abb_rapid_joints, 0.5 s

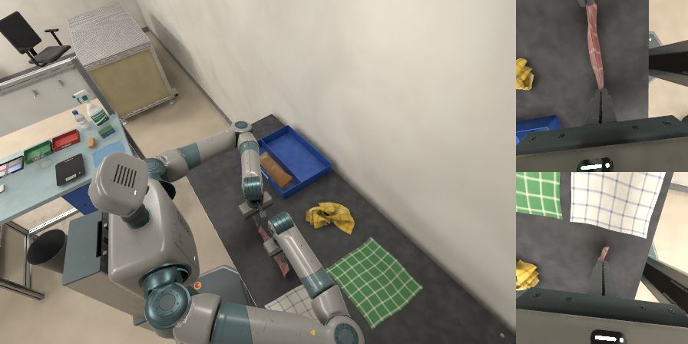R joints 76 32 -86 130 81 -95 -3, 422 -108 122, -5 -1 -100, -98 -18 5, 2. L joints 75 27 -86 134 81 -96 25, 389 74 122, -5 -1 -100, -98 -17 5, 2. Torso joints 751. Base. Camera 320 -497 1150, 12 63 -77, 93 -35 -13
T_ROB_R: MoveAbsJ [76.1,32.5,-85.7,130.4,81.4,-95.4,-2.9], vmax, fine, tool0;
T_ROB_R: g_MoveTo 2.2;
T_ROB_L: MoveAbsJ [74.9,27.5,-85.6,133.7,80.7,-96.2,25.3], vmax, fine, tool0;
T_ROB_L: g_MoveTo 2.2;
Set_torso [751.1];
Set_base [0.0,0.0,0.0];

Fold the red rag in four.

T_ROB_R: MoveAbsJ [74.2,29.9,-86.3,115.4,87.4,-95.0,-14.6], vmax, fine, tool0;
T_ROB_R: g_MoveTo 0.0;
T_ROB_L: MoveAbsJ [71.8,30.1,-84.9,121.2,85.9,-92.3,10.4], vmax, fine, tool0;
T_ROB_L: g_MoveTo 0.0;
Set_base [0.0,-0.1,0.0];
